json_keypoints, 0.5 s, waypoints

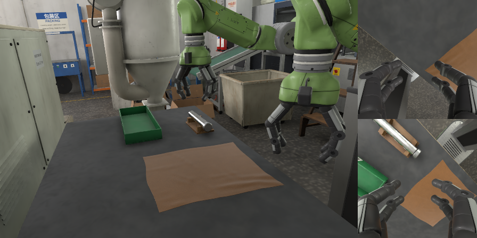R 438 -221 168, 0 0 -100, -69 72 0, 59, tips 18 -39 147, 18 36 147, -18 36 147, -18 -36 147. L 349 150 136, 0 0 -100, 69 -73 0, 63, tips 18 41 147, 18 -38 147, -18 -38 147, -18 38 147. Base. Camera 675 510 358, -22 -92 -33, -97 25 -5
{"right": {"points": [437.9, -220.6, 288.5, 465.3, -249.2, 168.4, 410.2, -192.0, 168.5], "thumb": [18.4, -39.4, 146.8], "index": [18.4, 36.0, 146.8], "middle": [-18.4, 36.0, 146.8], "ring": [-18.4, -36.0, 146.8]}, "left": {"points": [349.4, 150.4, 255.6, 377.3, 120.3, 135.5, 320.7, 180.4, 135.7], "thumb": [18.4, 40.7, 147.0], "index": [18.4, -37.8, 146.7], "middle": [-18.4, -38.2, 146.7], "ring": [-18.4, 38.2, 146.7]}, "base": [0.0, 0.0, 0.000]}

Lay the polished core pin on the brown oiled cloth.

{"right": {"points": [414.0, -281.3, 282.6, 444.4, -295.0, 162.7, 383.8, -268.7, 162.5], "thumb": [18.4, -33.6, 146.6], "index": [18.4, 34.4, 146.9], "middle": [-18.4, 34.4, 147.0], "ring": [-18.4, -34.4, 147.0]}, "left": {"points": [358.1, 124.3, 258.4, 395.1, 106.5, 138.4, 320.5, 140.8, 138.4], "thumb": [18.4, 39.2, 147.0], "index": [18.4, -39.0, 146.5], "middle": [-18.4, -39.3, 146.5], "ring": [-18.4, 39.3, 146.5]}, "base": [0.1, 0.2, 0.000]}
